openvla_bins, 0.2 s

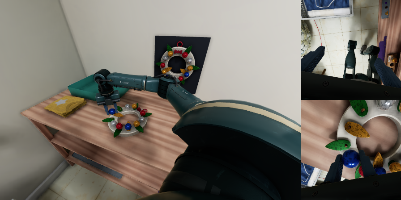R -217 66 616, 0 82 57, 94 -19 27, 35. L -387 148 64, 0 82 57, 64 -44 63, 110. Base. Head -50 35. Camera 504, 0 -82 -57

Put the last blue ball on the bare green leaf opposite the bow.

122 131 128 128 128 128 62 128 128 128 128 128 128 255 128 128 128 128 128
